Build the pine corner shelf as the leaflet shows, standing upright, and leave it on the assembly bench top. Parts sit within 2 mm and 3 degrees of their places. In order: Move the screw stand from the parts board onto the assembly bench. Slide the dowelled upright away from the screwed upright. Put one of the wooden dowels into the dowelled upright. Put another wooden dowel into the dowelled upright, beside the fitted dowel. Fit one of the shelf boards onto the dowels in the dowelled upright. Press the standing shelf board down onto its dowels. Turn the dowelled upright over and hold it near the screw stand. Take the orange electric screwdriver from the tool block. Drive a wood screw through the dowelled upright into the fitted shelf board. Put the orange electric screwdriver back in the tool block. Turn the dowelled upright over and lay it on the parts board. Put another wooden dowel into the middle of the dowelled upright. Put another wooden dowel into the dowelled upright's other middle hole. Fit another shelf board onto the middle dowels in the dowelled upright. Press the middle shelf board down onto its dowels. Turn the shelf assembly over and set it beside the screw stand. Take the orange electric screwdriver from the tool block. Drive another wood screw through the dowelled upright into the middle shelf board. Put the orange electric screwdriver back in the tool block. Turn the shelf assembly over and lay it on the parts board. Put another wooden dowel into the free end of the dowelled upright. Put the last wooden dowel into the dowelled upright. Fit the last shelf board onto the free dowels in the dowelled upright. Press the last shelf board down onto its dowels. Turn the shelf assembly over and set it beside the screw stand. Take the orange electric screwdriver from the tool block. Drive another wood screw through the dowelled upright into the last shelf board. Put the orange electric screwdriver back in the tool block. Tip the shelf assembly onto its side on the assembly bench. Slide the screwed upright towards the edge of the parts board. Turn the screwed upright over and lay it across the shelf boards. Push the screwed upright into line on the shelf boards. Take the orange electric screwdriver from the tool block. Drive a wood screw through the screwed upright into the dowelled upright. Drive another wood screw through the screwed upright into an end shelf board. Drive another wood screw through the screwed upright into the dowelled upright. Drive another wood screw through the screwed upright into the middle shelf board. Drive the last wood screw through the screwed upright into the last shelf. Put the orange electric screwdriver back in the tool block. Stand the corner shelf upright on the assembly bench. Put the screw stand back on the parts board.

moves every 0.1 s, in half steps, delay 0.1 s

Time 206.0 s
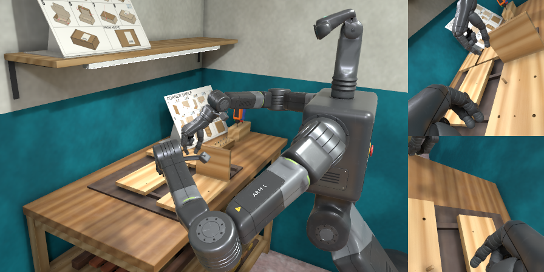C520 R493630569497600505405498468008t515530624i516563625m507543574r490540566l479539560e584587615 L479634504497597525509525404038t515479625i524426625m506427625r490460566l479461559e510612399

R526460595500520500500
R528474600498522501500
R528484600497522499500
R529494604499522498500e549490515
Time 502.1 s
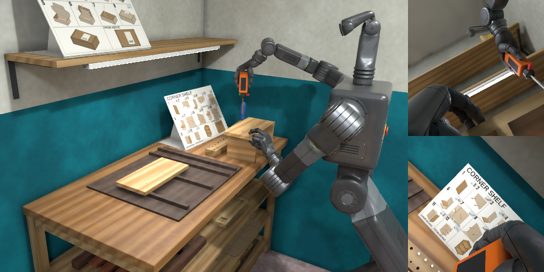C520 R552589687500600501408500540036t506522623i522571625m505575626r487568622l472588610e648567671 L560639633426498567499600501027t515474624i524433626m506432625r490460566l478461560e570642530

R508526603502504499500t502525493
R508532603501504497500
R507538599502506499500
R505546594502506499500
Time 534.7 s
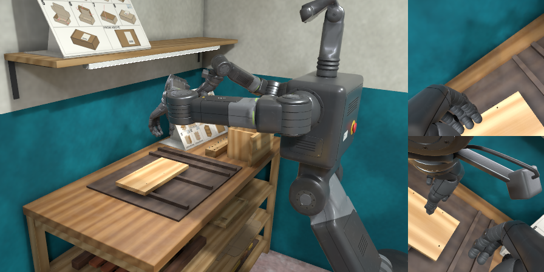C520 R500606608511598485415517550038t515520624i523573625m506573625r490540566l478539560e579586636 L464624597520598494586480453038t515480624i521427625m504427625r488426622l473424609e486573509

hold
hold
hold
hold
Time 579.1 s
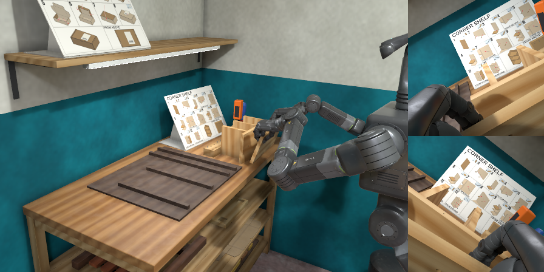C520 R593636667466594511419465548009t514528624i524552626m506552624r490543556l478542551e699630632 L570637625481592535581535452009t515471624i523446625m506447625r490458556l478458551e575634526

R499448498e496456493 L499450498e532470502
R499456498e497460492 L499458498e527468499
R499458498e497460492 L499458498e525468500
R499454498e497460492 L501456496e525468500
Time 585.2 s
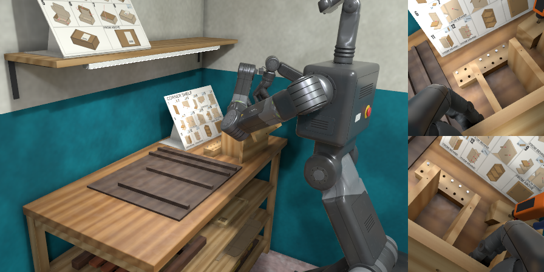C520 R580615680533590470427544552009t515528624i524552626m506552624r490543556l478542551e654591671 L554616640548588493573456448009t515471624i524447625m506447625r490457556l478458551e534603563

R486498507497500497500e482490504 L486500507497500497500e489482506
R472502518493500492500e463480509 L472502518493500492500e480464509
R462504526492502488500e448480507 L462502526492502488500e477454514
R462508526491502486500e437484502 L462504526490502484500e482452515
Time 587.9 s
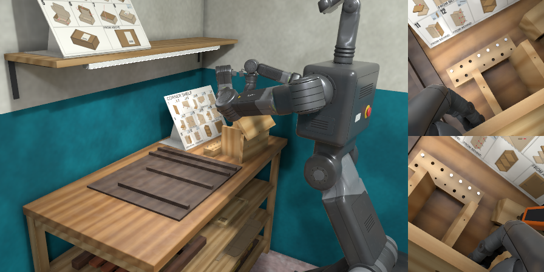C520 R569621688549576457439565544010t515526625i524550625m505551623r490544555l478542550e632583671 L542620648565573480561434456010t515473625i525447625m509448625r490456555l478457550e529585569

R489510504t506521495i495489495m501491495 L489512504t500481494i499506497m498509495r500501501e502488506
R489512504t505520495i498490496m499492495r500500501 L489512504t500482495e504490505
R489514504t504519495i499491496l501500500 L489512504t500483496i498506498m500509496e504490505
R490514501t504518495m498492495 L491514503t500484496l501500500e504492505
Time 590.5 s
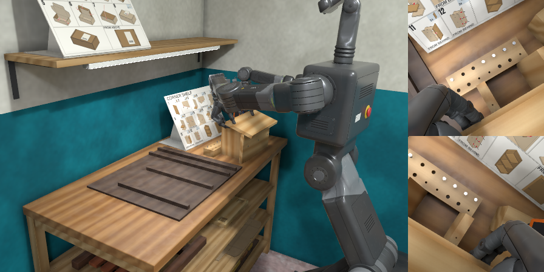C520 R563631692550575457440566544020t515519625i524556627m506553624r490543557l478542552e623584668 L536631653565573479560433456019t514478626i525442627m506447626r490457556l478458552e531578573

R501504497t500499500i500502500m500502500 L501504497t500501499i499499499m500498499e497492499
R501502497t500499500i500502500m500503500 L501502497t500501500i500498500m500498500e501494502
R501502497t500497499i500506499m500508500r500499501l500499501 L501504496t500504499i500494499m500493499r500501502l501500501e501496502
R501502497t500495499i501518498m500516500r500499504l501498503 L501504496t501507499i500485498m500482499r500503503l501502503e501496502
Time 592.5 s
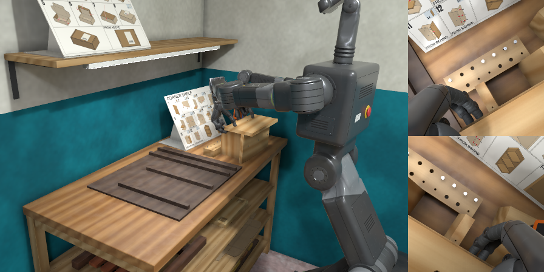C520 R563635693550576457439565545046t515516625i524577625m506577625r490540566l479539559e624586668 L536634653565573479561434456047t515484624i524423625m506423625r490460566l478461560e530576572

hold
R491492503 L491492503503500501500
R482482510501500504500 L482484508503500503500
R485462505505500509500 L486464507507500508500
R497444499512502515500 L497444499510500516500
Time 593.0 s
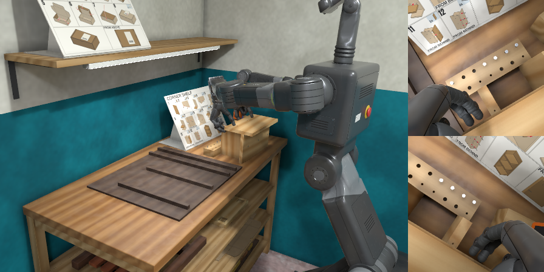C520 R561634694549576458438565545046t515516625i524577625m506577625r490540566l479539559e621584667 L534633654564574480561435455047t515484624i524423625m506423625r490460566l478461560e531575573

R511436490516502522500 L511436488514500523500
R522440484517500526500 L523440481517500526500
R529450480517500526500 L528450478519500525500e457472460
R528456478517500526500 L530456477519500525500e466470467
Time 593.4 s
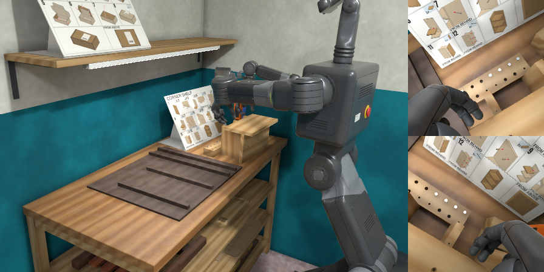C520 R562623694537586466430550551046t515516625i524577625m506577625r490540566l479539559e633584671 L535622653552584488570449450047t515484624i524423625m506423625r490460566l478461560e522570566

R526462478517500524500 L528464478517500524500e475470477
R521472482513500519500e561500505 L523472481513500519500e487480486
R513482489506500513500 L513482489508500510500
hold
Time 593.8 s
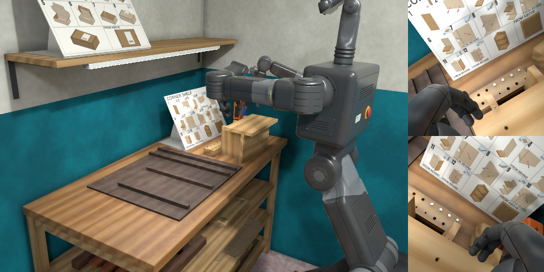C520 R567616690521595477423531556046t515516625i524577625m506577625r490540566l479539559e648586673 L540615650537593499577469445047t515484624i524423625m506423625r490460566l478461560e516564561

hold
L499498496
B499500500
R501496496 B492499500
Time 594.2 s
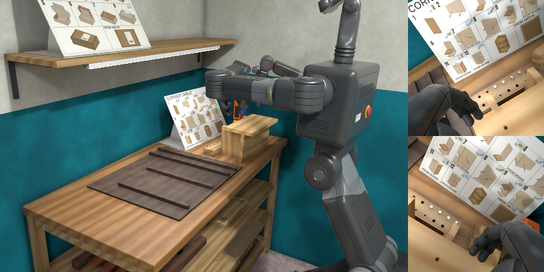C520 R567615690519596477423529556046t515516625i524577625m506577625r490540566l479539559e650585673 L540614650536593500578470444047t515484624i524423625m506423625r490460566l478461560e515564560

B480498501
B465497502
B453496502
B444495502
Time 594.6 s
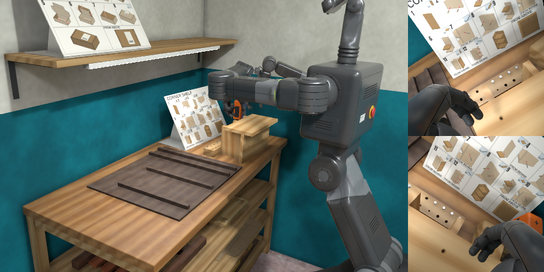C520 R572615686520595477422529556046t515516625i524577625m506577625r490540566l479539559e657585668 L545615646536593500578470445047t515484624i524423625m506423625r490460566l478461560e522564555

B440494502
B439494503
B442495503
B449496502
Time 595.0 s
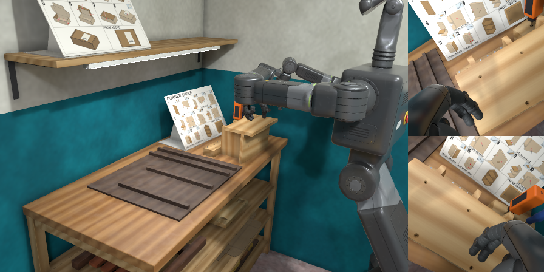C520 R594614670519596478422529556046t515516625i524577625m506577625r490540566l479539559e676585655 L567614630535594500578471445047t515484624i524423625m506423625r490460566l478461560e542564541

B461496501
B475497501
B489499501
hold
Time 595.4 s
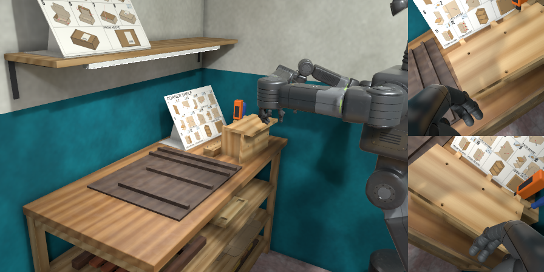C520 R608614660519596478422528555046t515516625i524577625m506577625r490540566l479539559e690585645 L582613619535594501578471445047t515484624i524423625m506423625r490460566l478461560e557564530

hold
hold
hold
hold
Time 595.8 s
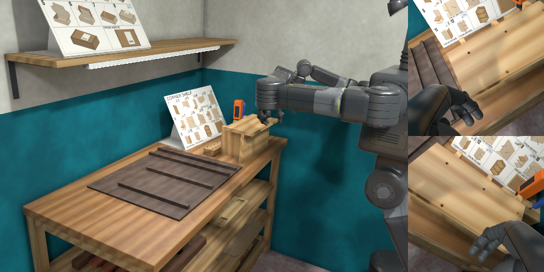C520 R606615661520595478422529555046t515516625i524577625m506577625r490540566l479539559e690585645 L580615620536593500578470446047t515484624i524423625m506423625r490460566l478461560e557564530

hold
hold
hold
hold
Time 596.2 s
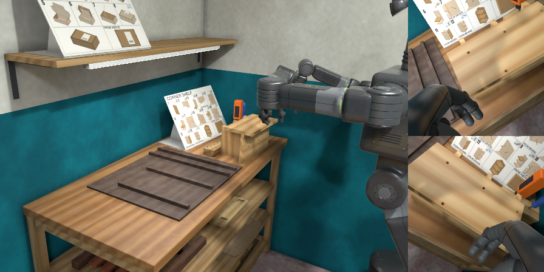C520 R607615660519596478422529555046t515516625i524577625m506577625r490540566l479539559e690585645 L581614620535593501578471445047t515484624i524423625m506423625r490460566l478461560e557564530

hold
R502500495 L502500495e500510500
R503510497e497522497 L502510495e503540503
R501526497e492542496 L501526497e506572504
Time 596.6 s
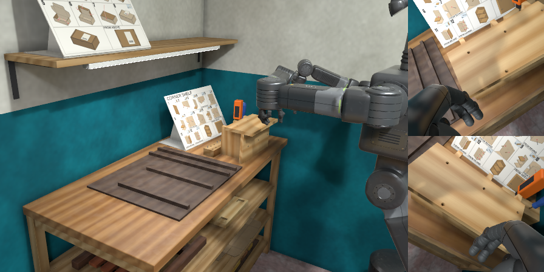C520 R607615660520596478422529555046t515516625i524577625m506577625r490540566l479539559e690585645 L581614620536593501578470445047t515484624i524423625m506423625r490460566l478461560e557564530

R499540498e490556495 L499540498e508588506
R499554496e492566494 L499556498e508598506
R499552496e494562496 L499554498e508590506
R501548496e496556499 L501548497500500500500e506578506
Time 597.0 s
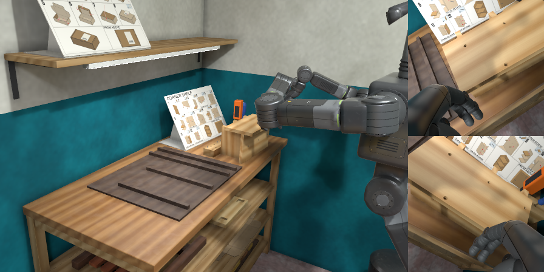C520 R607624661520595478422529555046t515516625i524577625m506577625r490540566l479539559e689596644 L581623620536593500578470445047t515484624i524423625m506423625r490460566l478461560e558582530

R501538497e494552502 L501538497e504568507
R501538497e494552502 L501540497e504570507
R499540498e494552502 L499540498e504572507
R499542496e492554503 L499542496e505574509
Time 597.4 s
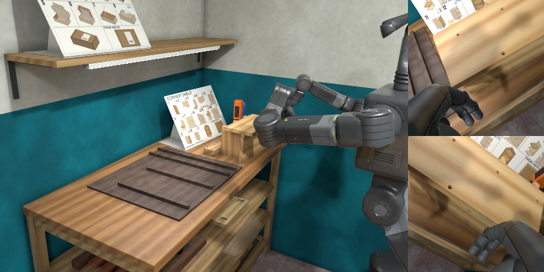C520 R607634660520595478422529555046t515516625i524577625m506577625r490540566l479539559e689608644 L581633620536593500578470445047t515484624i524423625m506423625r490460566l478461560e559597531

R499540496e492556503 L501542496e508576510
R501534496e492554503 L501534497e508574512
R501518497e491544503 L501518497e512564515
R501504497e492524503 L501504497e512542511
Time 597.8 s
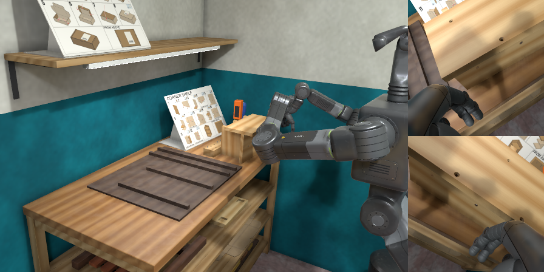C520 R607643660520595478422529555046t515516625i524577625m506577625r490540566l479539559e687620644 L581642620536593500578470446047t515484624i524423625m506423625r490460566l478461560e560613533

Re496506499 Le510516505
hold
hold
hold
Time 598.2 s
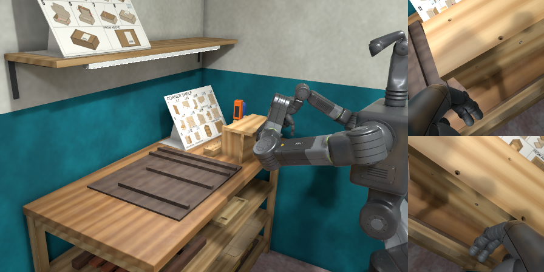C520 R607643660519596478422529555046t515516625i524577625m506577625r490540566l479539559e686623644 L581642620536593500578470445047t515484624i524423625m506423625r490460566l478461560e562619534

R504496499505500509500t500503500i500497500m500497500 L503496497507500508500t500497500i500504500m500503500e490492495
R508492499513500519500t500507499 L506494498513500519500t500493500i499503500l500500499e482484489
R515488499519500525500t502525494i499488498m500489497r500500498l500500498 L509490497517500526500t502475495i499512498m500511497r500500498l501499498
R515488499520500527500t500502500i500499500m500499500r499500500l500500501 L511490496520500529500t500498500i500501500m500501500r500500501l501500500
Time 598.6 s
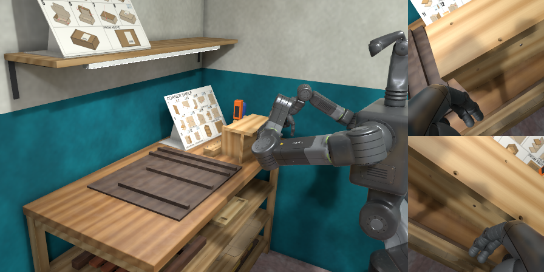C520 R607643661513597482420521556041t515518624i524575625m506575625r490540566l479539559e690624644 L581642620530595505580478444042t515482624i524425625m506425625r490460566l478461560e560617533

R515490501520500529500t501515496i499491498m500491498r500500499l500500499 L511490496521498531500r500500501
R513490502521498531500t499488503i500504501m500504502r500500501l500500501 L510492499520498529500m500496502r500500501l500500501
R513490502521498531500r500500501 L510492499520500529500
R515490499520500529500 L510492499520500529500e497496499
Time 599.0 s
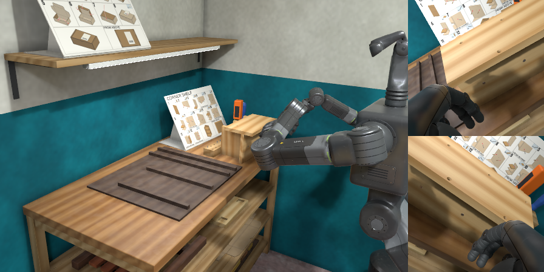C520 R610641662492600497418495557021t516532622i523568624m506568624r490540565l478539559e705625641 L582640621508598519582504444037t515478624i524427625m506427625r490460566l479461560e559617532

R515490499521500531500 L511492496521500531500
R515490499521500531500t500499500 L511490496521500531500
R513492502521500531500 L510492499521500531500
R513492502520498529500 L510492499521500531500
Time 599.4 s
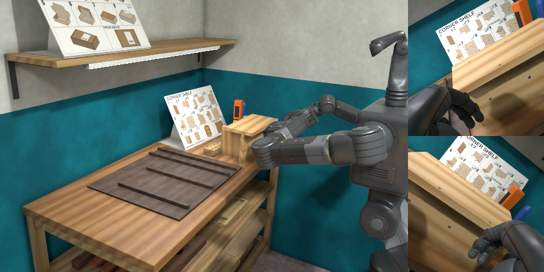C520 R612639663471595512422469554038t515520625i523573625m506573625r490540566l478539559e719625636 L584639621487593534579530446038t515480624i524427625m506426625r490460566l479461560e559617532

R513494500520498529500 L510494499521498531500
R511494501521498531500 L508494499520498529500
R507498502519500531500 L504498501520500529500
R501500504521500531500 L501502502521500531500
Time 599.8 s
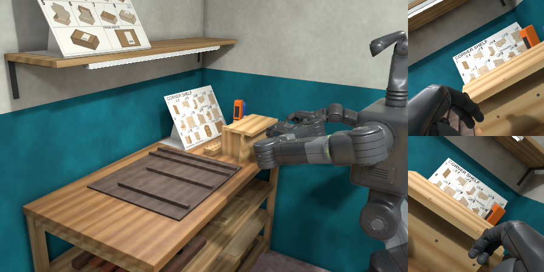C520 R614637664451583525431445547037t515521625i523573625m506573625r490540566l478539559e730629629 L585637622467582547570555453038t515480624i524427625m506426625r490460566l479461560e560618533

R496506506521500531500 L495508504521500531500
R492512507520500529500 L491512505520500529500
R490516508521500531500 L487514506521500531500
R486514507521500531500 L487516506521500531500
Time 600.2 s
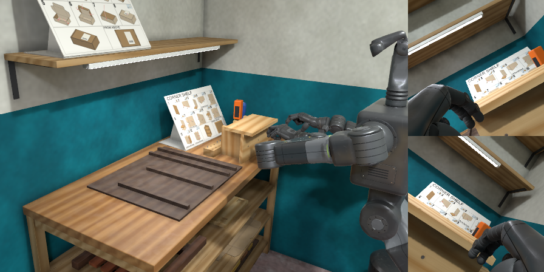C520 R613638666434566536445425537037t515521625i523573625m506573625r490540566l478539559e730643616 L584638623451565558555575463038t515480624i524427625m506426625r490460566l479461560e562620533

R486516507521500531500 L486516509521500531500
R484516508521500531500 L486516509521500531500e516532497
R484516508519500531500 L484516508520500529500e518542492
R482516508519500531500 L482518508520500529500e520544489
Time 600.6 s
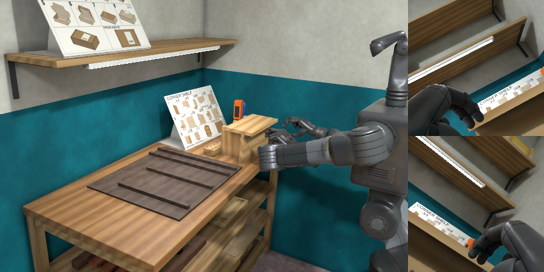C520 R610641669422544544463410524037t515521625i523573625m506573625r490540566l478539559e722656604 L581640626439542567536590476038t515480624i524427625m506426625r490460566l479461560e564624534

R475514513520500529500 L475514515520500529500e521536493
R467512520517500524500 L469512519517500526500e520530495
R464506523510500516500 L463508521510500516500e515524495
R467500520 L465502521
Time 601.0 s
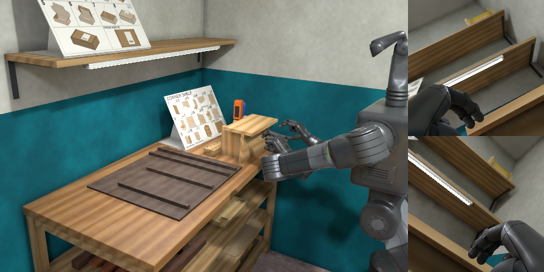C520 R604643672415521549483402511037t515521625i523573625m506573625r490540566l478539559e709663599 L576643629432520571517598489038t515480624i524427625m506426625r490460566l479461560e568632532

R480496509 L479498512
R492496503
hold
R501496497
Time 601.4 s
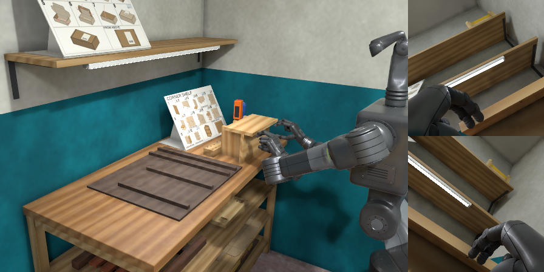C520 R599644675415518549486402510037t515521625i523573625m506573625r490540566l478539559e704663602 L571644632432517571514598490038t515480624i524427625m506426625r490460566l479461560e569633532

hold
hold
R492494503502500499500 L492496503
R484492508 L484496508e504506499
R477492512 L477496512e508510497
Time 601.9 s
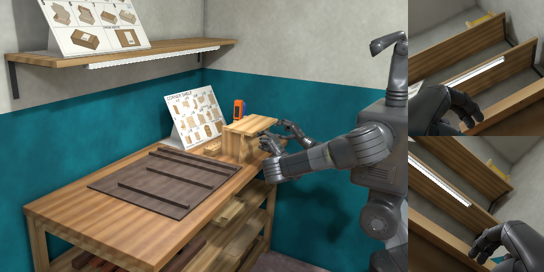C520 R599643675415518549485402510037t515521625i523573625m506573625r490540566l478539559e703663602 L570643633432517571515598490038t515480624i524427625m506426625r490460566l479461560e569633532

R477496512 L477500512e508510497
R477496514 L477498512e507508502
R477498514 L479498512e505506502
R477498512 L477498514e508506504
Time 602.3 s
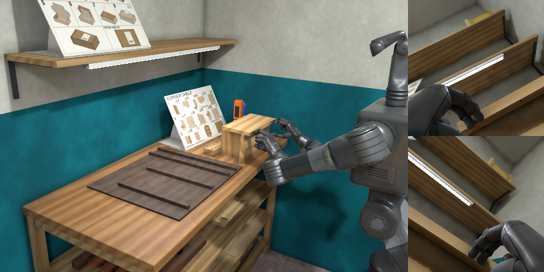C520 R594643679415517549485402509037t515521625i523573625m506573625r490540566l478539559e699662605 L566643636432517571515598490038t515480624i524427625m506427625r490460566l479461560e570635531

R479498512 L479498513m501499500e508506504
R480496511 L479498512e508506504
R482496510 L482498508e507504502
R487496506 L489498504e505502502
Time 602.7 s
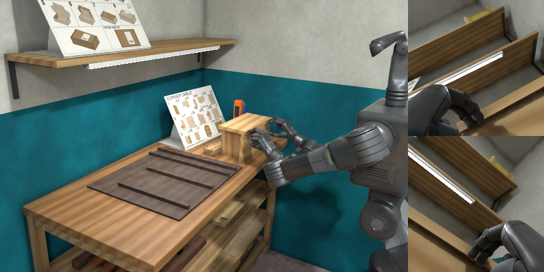C520 R590643682415517549485402509037t515521625i523573625m506573625r490540566l478539559e694662608 L561643639432517571514598490038t515480624i524427625m507427625r490460566l479461560e571636531

Rm500501500
R499498498m500502500
hold
R502498495 L501496496m499500501
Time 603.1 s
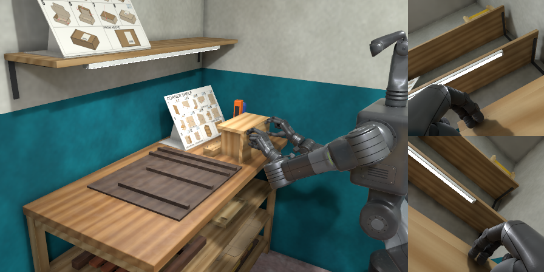C520 R588643683415517549485402509037t515521625i523573625m506573625r490540566l478539559e692661609 L560643640432517571514598490038t515480624i524427625m507427625r490460566l479461560e572636532

R515498488 L513498489e503514490
R529498480m500499500 L526498478e509526482
R539496472 L538498470e507526478
R540494469 L540494469503500501500m500500499e503518484
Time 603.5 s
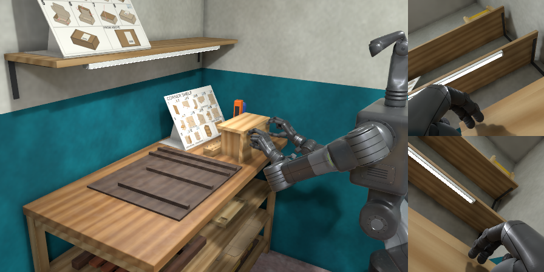C520 R591643681415518549485402510038t515521625i523573625m506574625r490540566l478539559e695662607 L562644638432518571515598490038t515480624i524427625m506426626r490460566l479461560e572639529

R526498478 L527498480
L510500492
L499498498
R499498498
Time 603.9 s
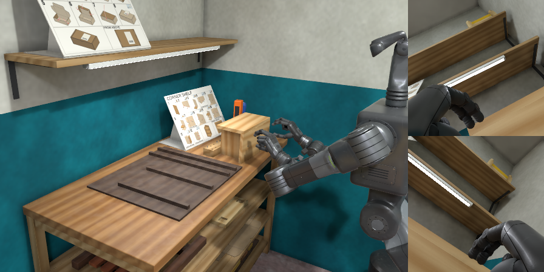C520 R597643677415518549485402509037t515521625i523573625m506573625r490540566l478539559e701663604 L568643634432516571514599491038t515480624i524427625m506427625r490460566l479461560e573641527

R499496498
R497484503496500493500
R492472509488500483500
R491462511483500476500
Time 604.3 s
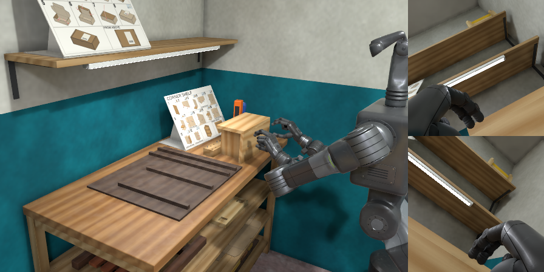C520 R596642677415520549483402511037t515521625i523573625m506573625r490540566l478539559e701662605 L568643634432517571514599491038t515480624i524427625m506427625r490460566l479461560e573641527

R488460515483500474500
R484460516483500474500
R479464518482500472500
R471476520483500476500
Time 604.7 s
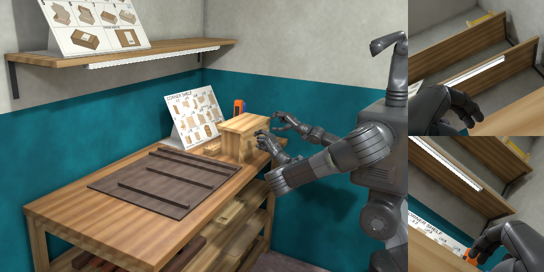C520 R594635681420540545467409523037t515521625i523573625m506573625r490540566l478539559e706655616 L568643634432516571514599491038t515480624i524427625m506427625r490460566l479461560e573641527

R465488522487502481500
R470502519492502488500
R480508511496500493500
hold
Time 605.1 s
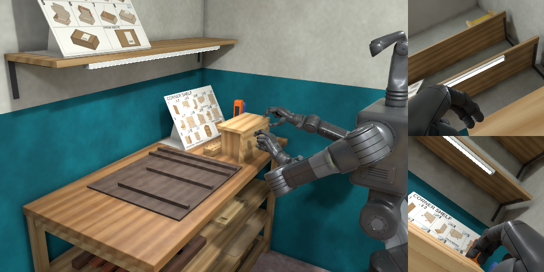C520 R588634685427555541454417532037t515521625i523573625m506573625r490540566l478539559e703646627 L568643634432517571514599491038t515480624i524427625m506427625r490460566l479461560e573641527

R500498500499500498500
hold
hold
R499498496
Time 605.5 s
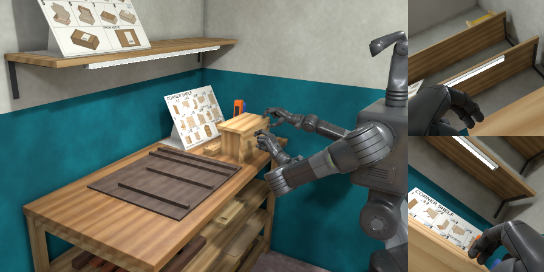C520 R587635686429557540453418533037t515521625i523573625m506573625r490540566l478539559e702645629 L568643634432517571514599491038t515480624i524427625m506427625r490460566l479461560e573641527

R499498496
R498500494
R501500496
R501500496
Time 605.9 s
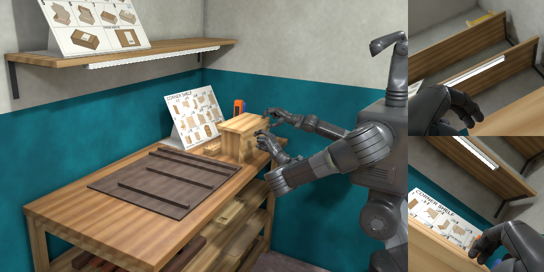C520 R586635686429557540453418533037t515521625i523573625m506573625r490540566l478539559e702645628 L568643634432517571514599491038t515480624i524427625m506427625r490460566l479461560e573641527

R501500497
hold
R501500497
R501500497
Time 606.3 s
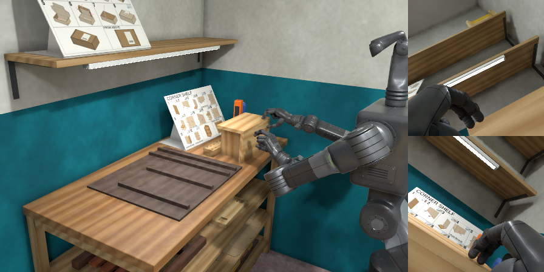C520 R587636686429557540453418533037t515521625i523573625m506573625r490540566l478539559e702645628 L568643634432517571514599491038t515480624i524427625m506427625r490460566l479461560e573641527

R499500498
R499500498
hold
R501502496
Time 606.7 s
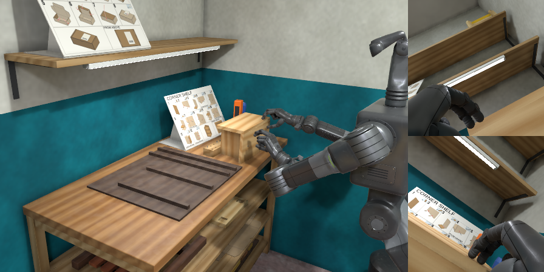C520 R587636686428557540453418533038t515521625i523573625m506574625r490540566l478539559e702645628 L568643634432517571514599491038t515480624i524427625m506427625r490460566l479461560e573641527

hold
R499502498
R499496498
Ri501499500
